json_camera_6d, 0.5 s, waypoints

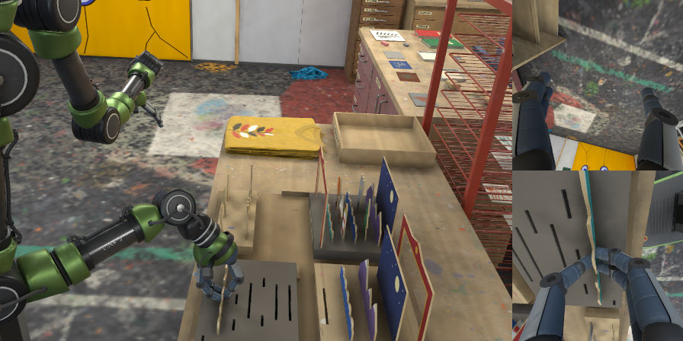R -76 262 1140, 7 87 49, -100 4 7, 0, tips 0 -12 146, 12 4 144, -12 4 144. L -403 -156 1817, 3 73 68, -98 16 -13, 126, tips 0 75 145, 12 -74 147, -12 -74 147. Camera 845, 4 -88 -48
{"right": {"position": [-0.076, 0.262, 1.140], "rotation": [-0.041, 0.491, -0.870, -0.997, 0.039, 0.068], "gripper": 0.000, "thumb": [0.000, -0.012, 0.146], "index": [0.012, 0.004, 0.144], "middle": [-0.012, 0.004, 0.144]}, "left": {"position": [-0.403, -0.156, 1.817], "rotation": [0.209, 0.659, -0.723, -0.978, 0.162, -0.134], "gripper": 0.126, "thumb": [0.000, 0.075, 0.145], "index": [0.012, -0.074, 0.147], "middle": [-0.012, -0.074, 0.147]}}

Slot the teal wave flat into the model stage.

{"right": {"position": [-0.076, 0.263, 1.141], "rotation": [-0.041, 0.492, -0.870, -0.997, 0.039, 0.069], "gripper": 0.017, "thumb": [0.000, -0.019, 0.144], "index": [0.012, 0.016, 0.149], "middle": [-0.012, 0.015, 0.148]}, "left": {"position": [-0.403, -0.156, 1.817], "rotation": [0.209, 0.660, -0.722, -0.978, 0.163, -0.134], "gripper": 0.126, "thumb": [0.000, 0.075, 0.145], "index": [0.012, -0.074, 0.147], "middle": [-0.012, -0.074, 0.147]}}
